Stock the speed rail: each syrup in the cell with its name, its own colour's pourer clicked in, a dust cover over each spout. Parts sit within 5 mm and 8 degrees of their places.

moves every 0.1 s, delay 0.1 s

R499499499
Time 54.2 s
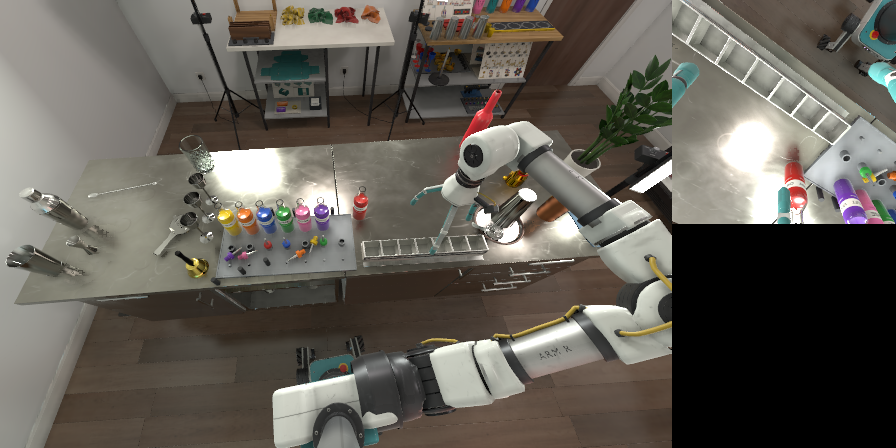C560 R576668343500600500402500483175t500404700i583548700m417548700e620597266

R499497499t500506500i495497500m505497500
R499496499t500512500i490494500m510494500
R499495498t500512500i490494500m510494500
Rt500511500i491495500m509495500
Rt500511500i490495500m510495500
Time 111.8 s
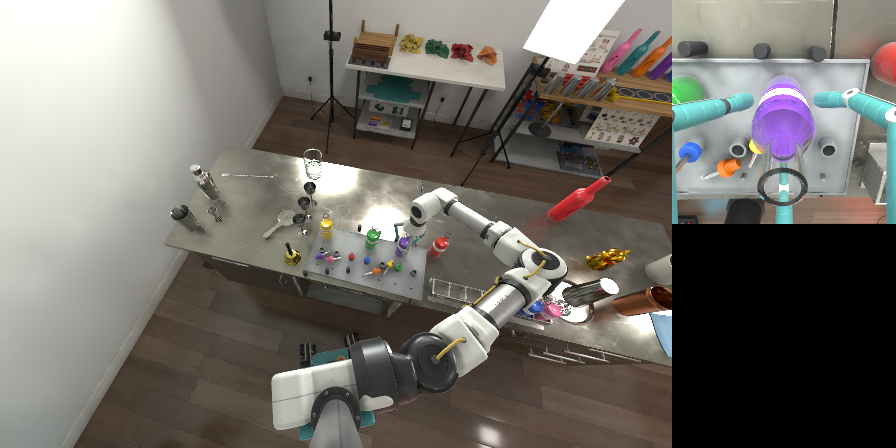C560 R576760369500600500571500429067t500460699i535520699m466520699e627660302

hold
Rt500505500i495498500m504497500
hold
hold
Rt500505500i496497500m504498500
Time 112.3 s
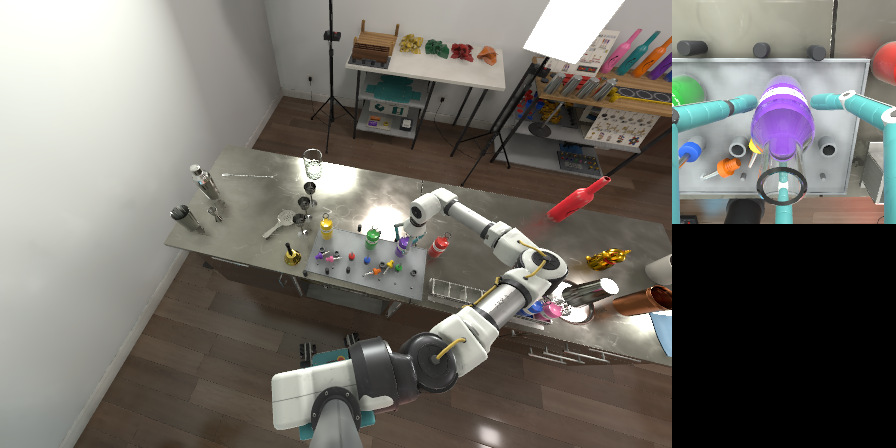C560 R576760369500600500571500429058t500464699i531518700m469518699e627660302

Ri496497500m504498500
Rt500499500i496497500m504498500
Rt500501500i499499500m501500500
Rt500506499i493496498m506496499
Rt500512498i487493497m512493497
Rt500514497i483491495m516491496
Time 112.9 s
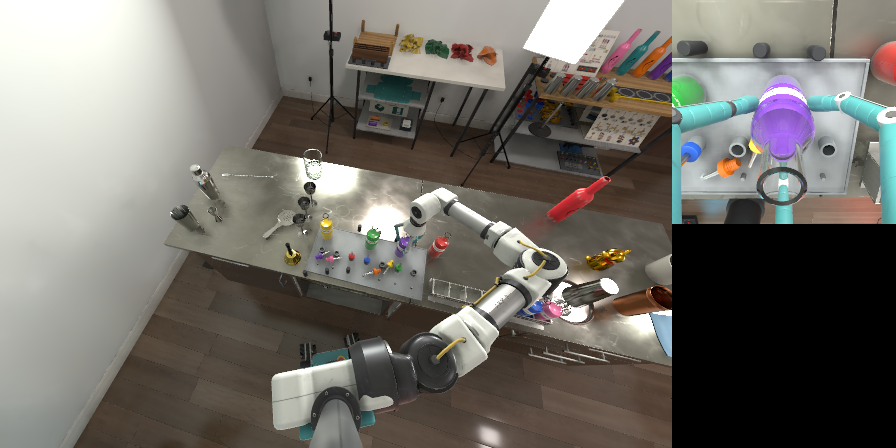C560 R576760369500600500571500429051t500467699i528516699m473516699e627660302

R499492498
R500480498t500512497e503493496
R500465498e505489493
R500449498
R504445494
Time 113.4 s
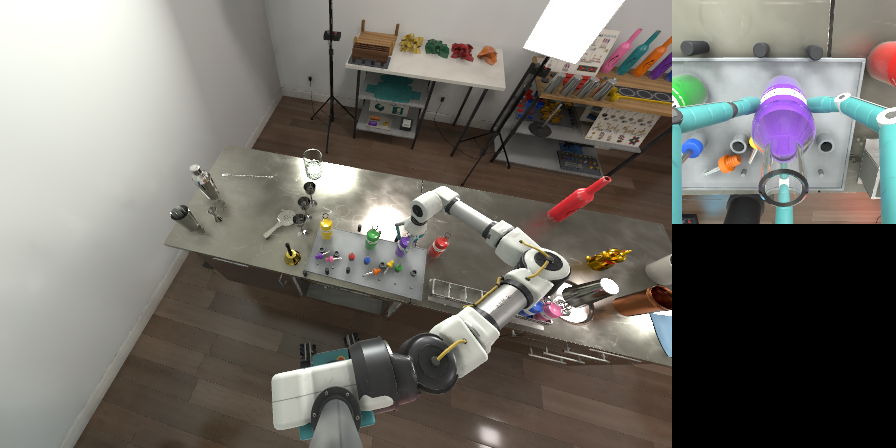C560 R576755369500600500571500429050t500468699i527516699m473516699e627658300

R511450489
R523464481i485490496m516490496
R535478473
R545490466500501500500
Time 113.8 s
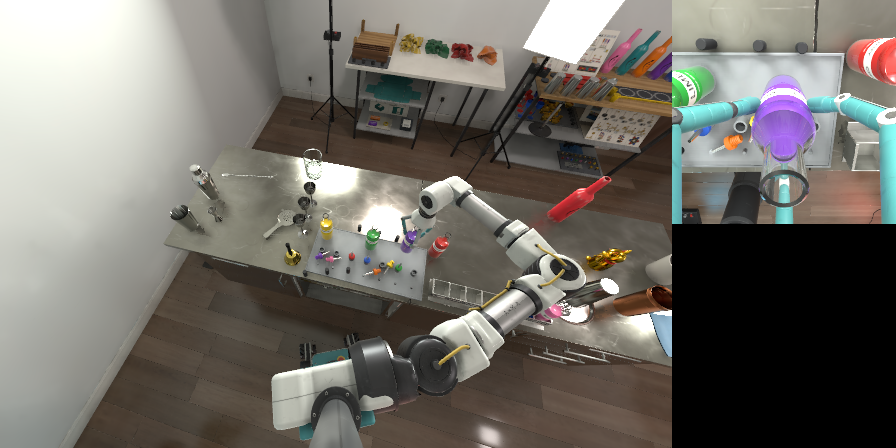C560 R580740366500600500571500429050t500468699i527516699m473516699e631655294

R551496462
R553499460
R554500460
R554501459
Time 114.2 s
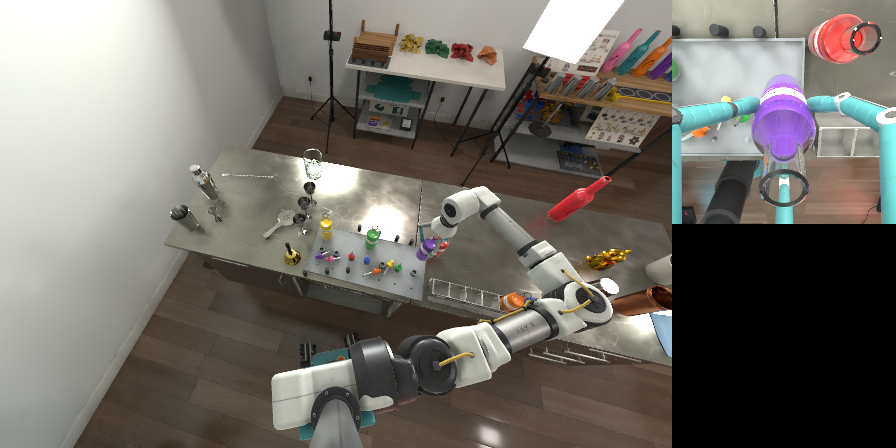C560 R596738355500600501570501429050t500468699i527516699m473516700e638656277

R554500460
R554500459e505507443
R553500459e502509446
R554501459i484491496m516491495
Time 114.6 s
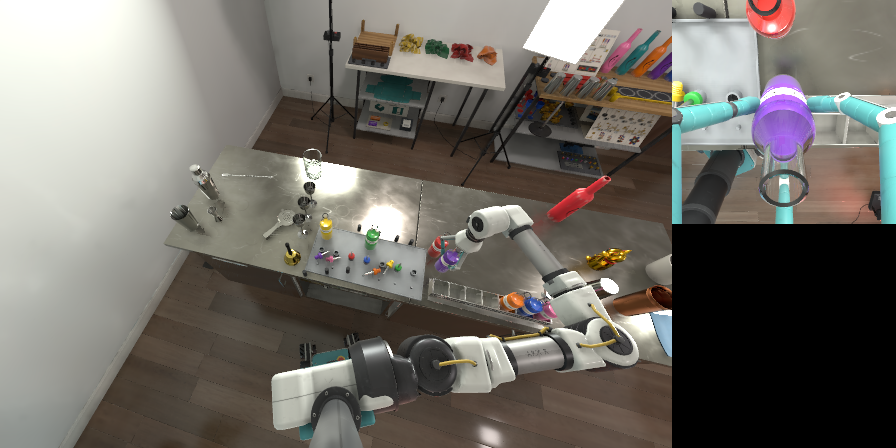C560 R614739342500600501570501429050t500468699i527516699m473516700e641658257

R554500460
R554501460
R554500460e495503459
R553500460e494504463
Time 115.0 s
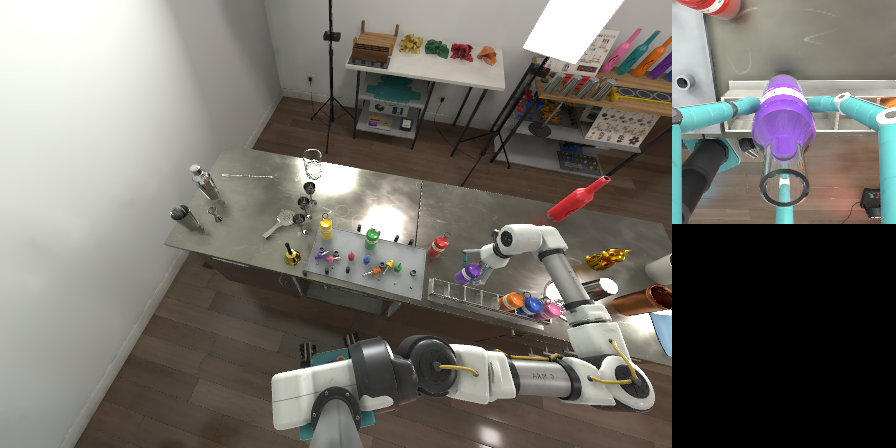C560 R633741330499600500570501429050t500468699i527516700m473516699e640660240

R553500460e493505466
R547500464e494503474
R539499470e495501481
R526499479e497501489
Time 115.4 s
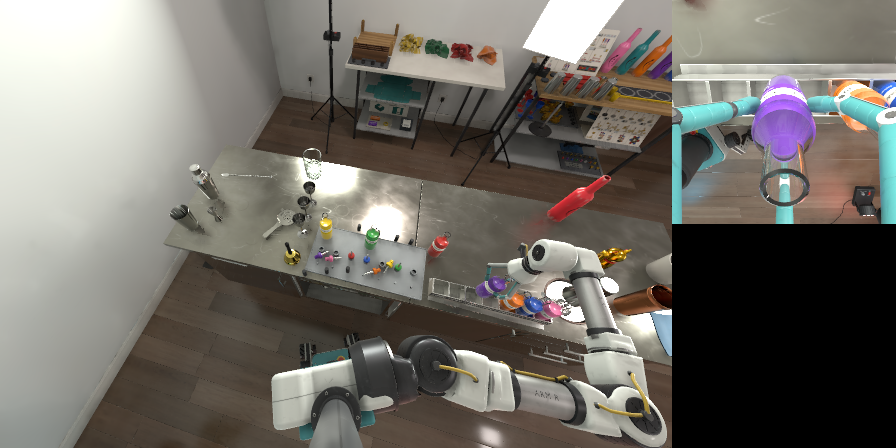C560 R651741317499600501570501429050t500468699i527516700m473516699e638661228

hold
R504497496
hold
hold
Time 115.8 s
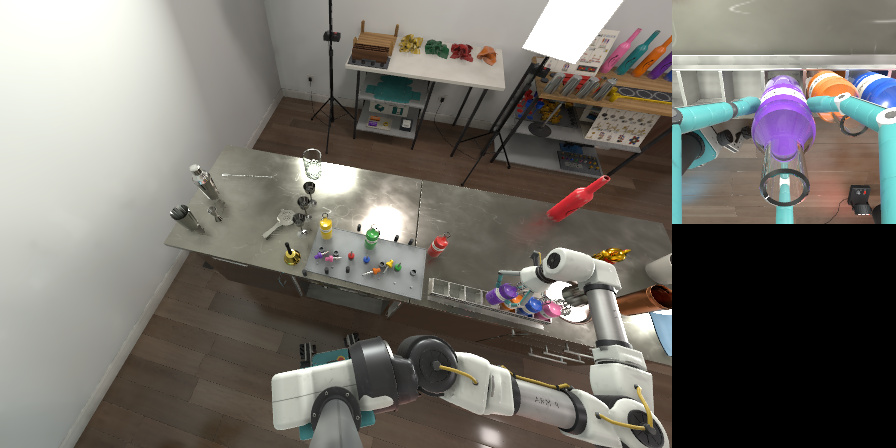C560 R658742312500600500570501429050t500468699i527516700m473516699e637661224

hold
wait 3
R497497501
hold
hold
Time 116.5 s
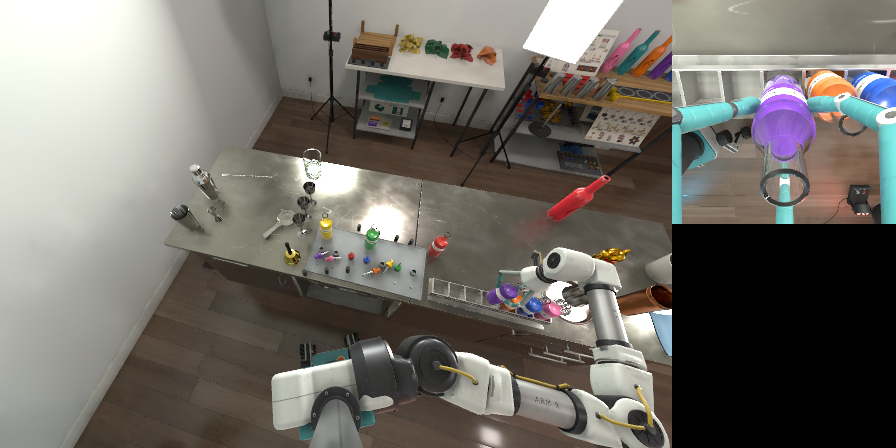C560 R658742312500600500570500429050t500468699i527516700m473516699e637661224

hold
hold
R498503500499500499500
R498510501
R498517501498500499500t500511498i483492495m516491495
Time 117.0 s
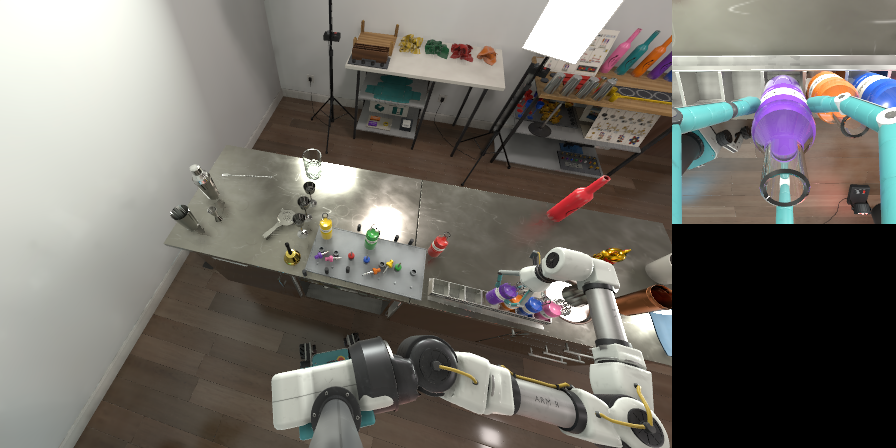C560 R658743312500600500570500429050t500468699i527516700m473516699e637661225

R498520500
R498526499e502505509
R498530499e501508506
R498529499
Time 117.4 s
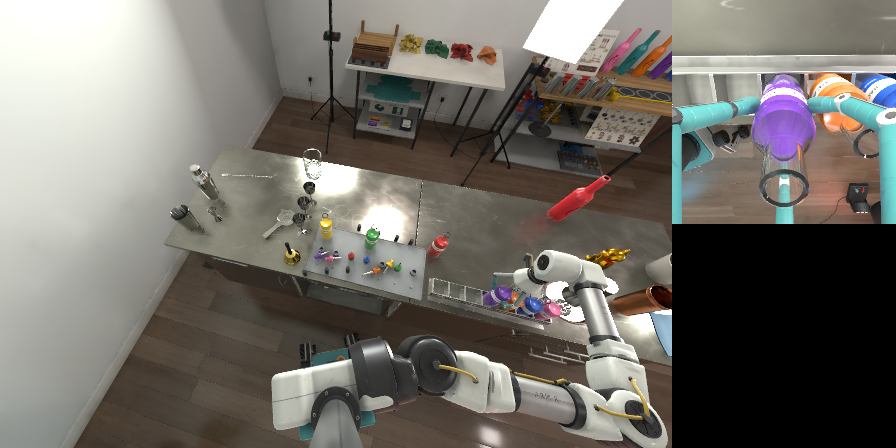C560 R658751312501600498570498429050t500468699i527516699m473516699e638661227

R499522500
R499512500
hold
hold
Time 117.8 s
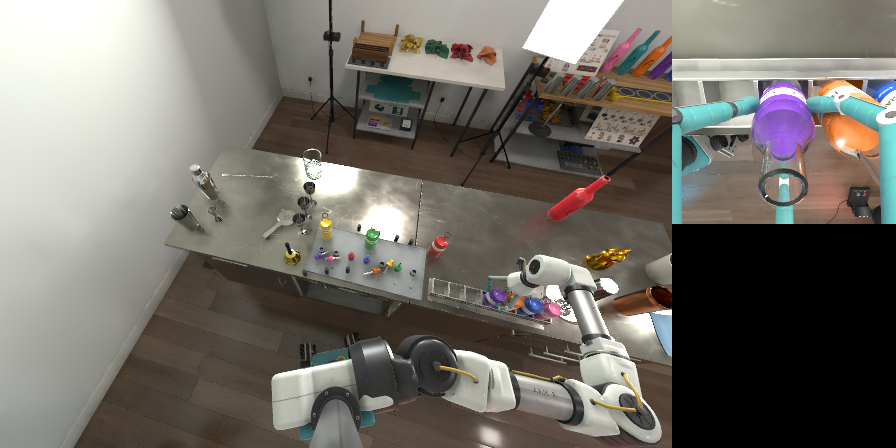C560 R658759312501600498570498429050t500468699i527516699m473516699e638663228

hold
hold
Rt500506499i492496498m509495498
Rt500501500i499500500m500500501
R498495499t500499500i501501500m499501500
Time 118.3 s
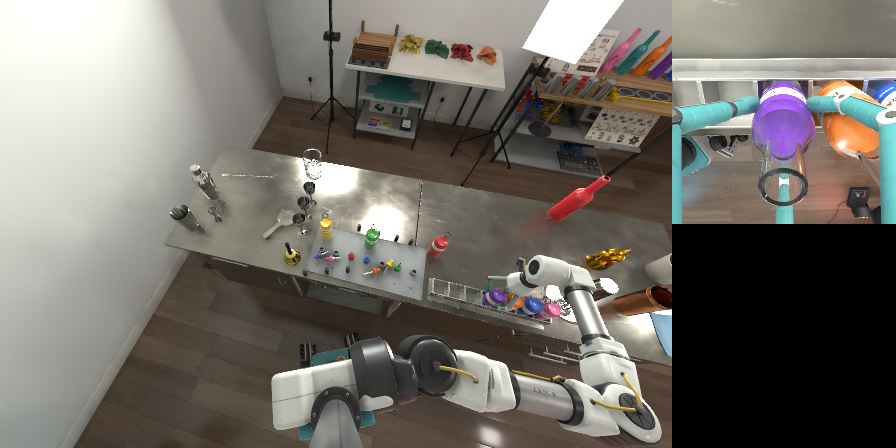C560 R658760312501600498570498429051t500467699i528515699m473516700e638663228

R498493499t500499500i501501500m499501500
R498488499t500498500i501501500m498501499
R499481499t500497500i501502500
R499467499t500494500i505504500m494503500e499499496
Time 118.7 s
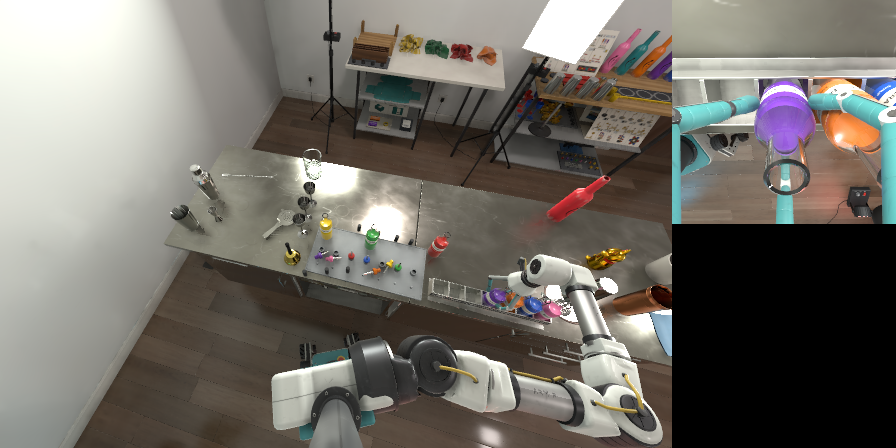C560 R658757312501600498570498429056t500465699i530516700m471518700e638663228

R499453499t500496500i506505499m495502500e499496495
R498441500i504503499e499496495
R496438501500500500500t500499500i501500500
R489444504i499499500
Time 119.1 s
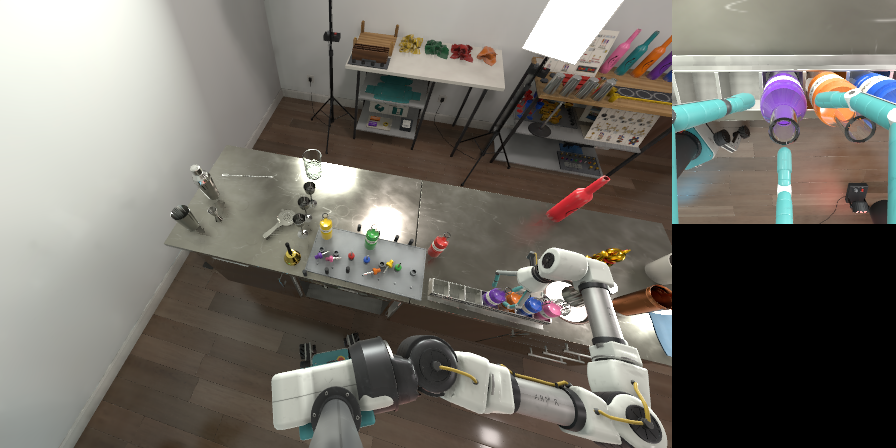C560 R658742312501600499570499429067t500461699i535521699m466520699e638662226

R480456509
R466471516e504496514
R454483522e505501520
R444492526
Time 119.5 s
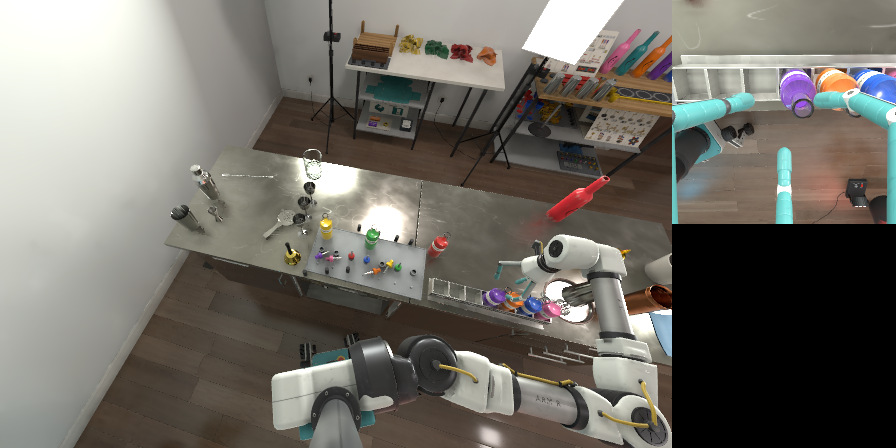C560 R651729316501600499570499429067t500460699i535520699m466520699e638659227

R439496529
R437498529
R436499530e506498537
R435499530e504500542
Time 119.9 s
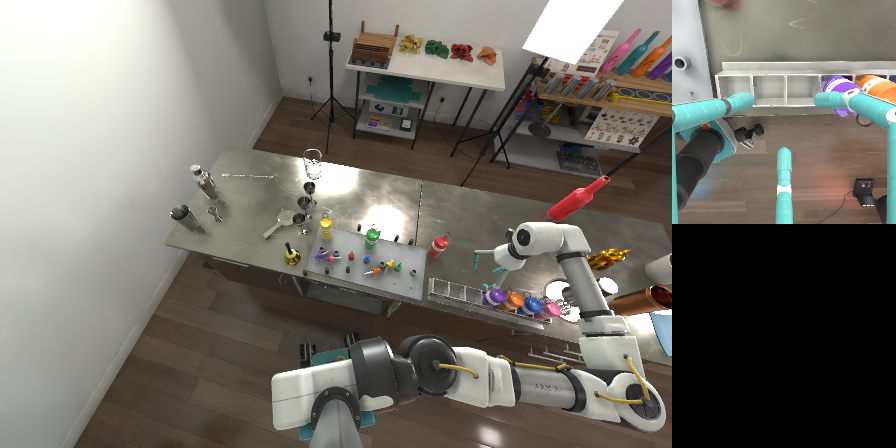C560 R631727325501600499570498429067t500460699i535520699m466520699e640659236

R435499530
R436498530
R436499529
R436499529501500501500
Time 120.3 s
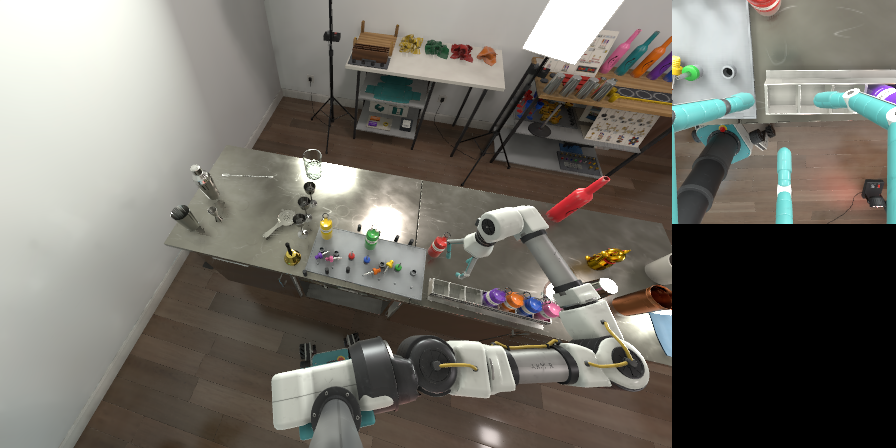C560 R610727336501600499570498429067t500460699i535520699m466520699e642658252

R436498529
R436498529
R435498529
R435499529
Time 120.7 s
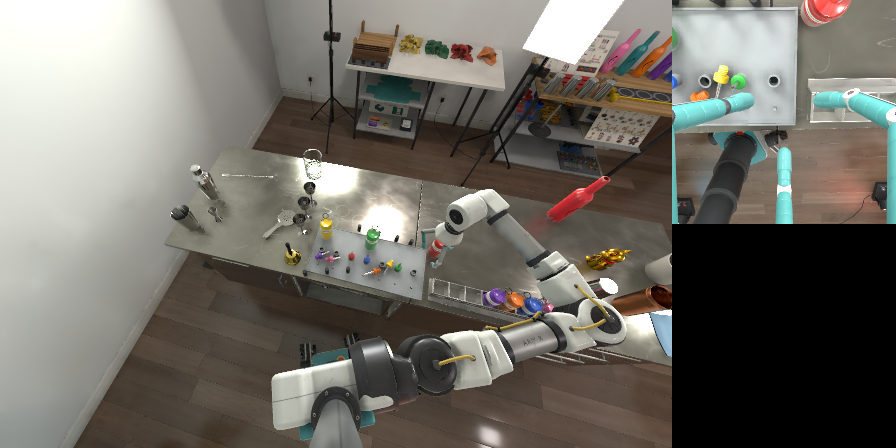C560 R589727346501600499570499429067t500460699i535520699m466520699e640656271

R435499528
R436498528
R436498528
R436498528
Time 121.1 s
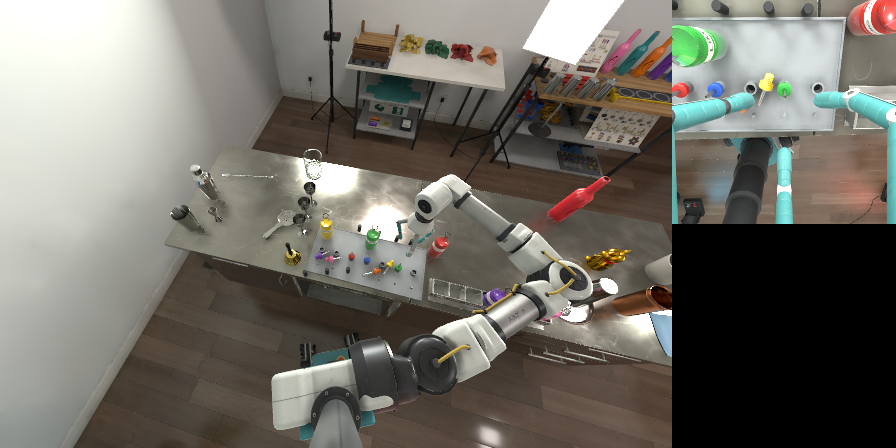C560 R568727356501600499570499429067t500460699i535520699m466520699e632655293

R436499528
R436499528
R436499528
R436498528
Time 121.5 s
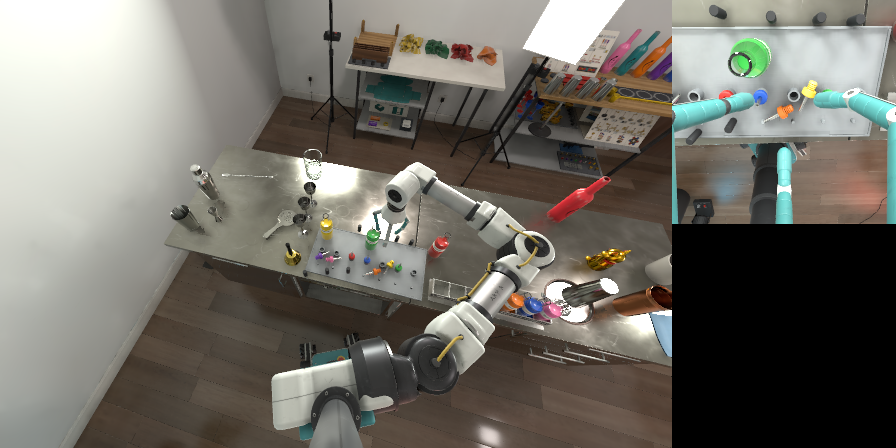C560 R547727365501600499570499429067t500460699i535520699m466520699e620655312

R436498529
R436498529
R436499528
R436499528
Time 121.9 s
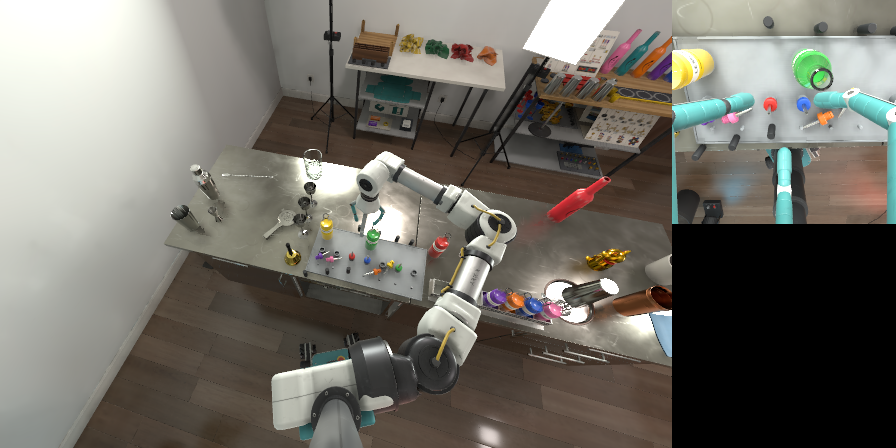C560 R526727376501600499570498429067t500460699i535520699m466520699e603655328

R436499528502499501500
R437498528
R438499527
R445501524
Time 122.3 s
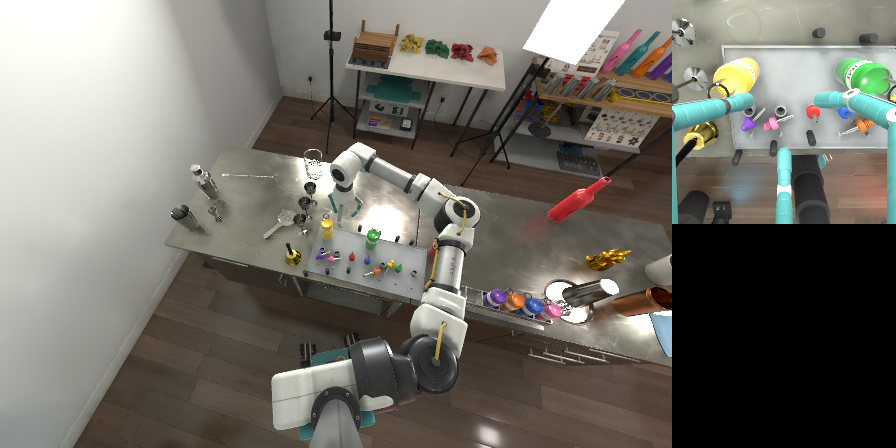C560 R505727386500600499571499429067t500460699i535520699m466520699e583656339

R454505519501500500500
R469513513e469493508
R482518507
R492514503
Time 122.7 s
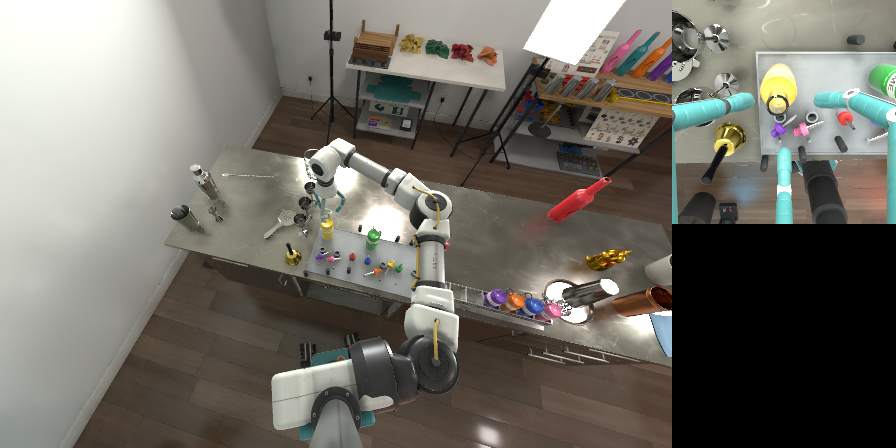C560 R491730392501600499571499429067t500460699i535520699m466520699e567656344

R497508500
hold
hold
hold
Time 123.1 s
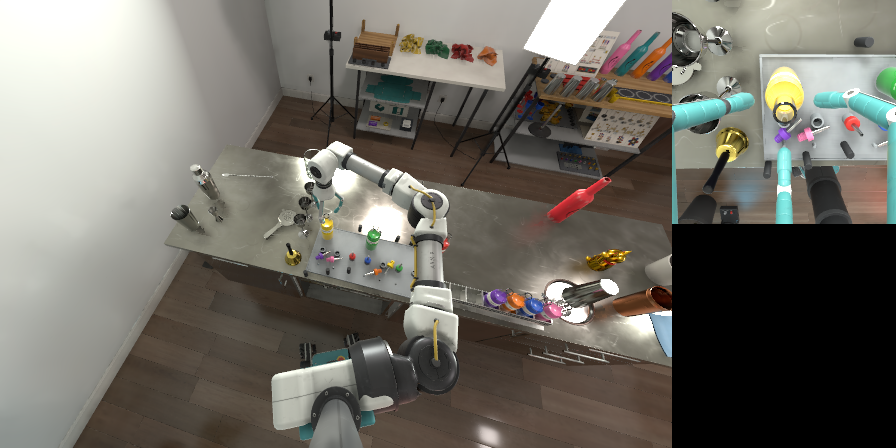C560 R490733393500600500571500429067t500460699i535520699m466520699e565655345

hold
hold
R500499498
R500499497
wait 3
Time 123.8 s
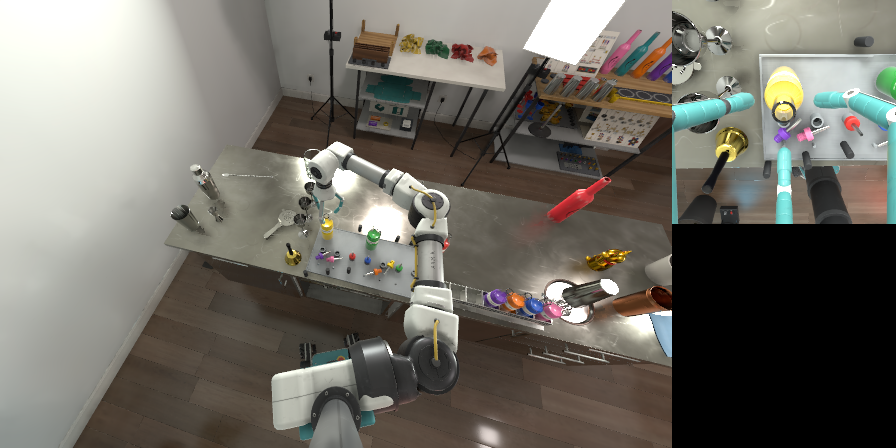C560 R490733393500600500571500429067t500460699i535520699m466520699e565655345

R499510499
R499523499
R499536499
R499543499
R499545499
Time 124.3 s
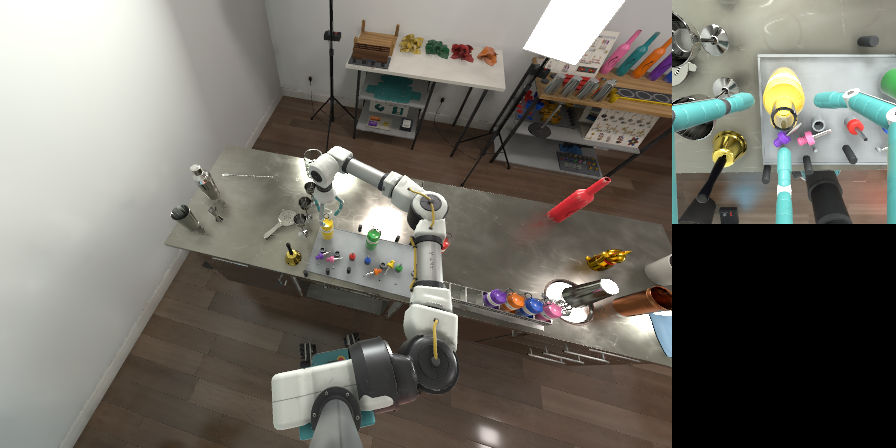C560 R490740393500600500571500429067t500460699i535520699m466520699e565658345

R499545498
R500538498
R500530499
R500518499
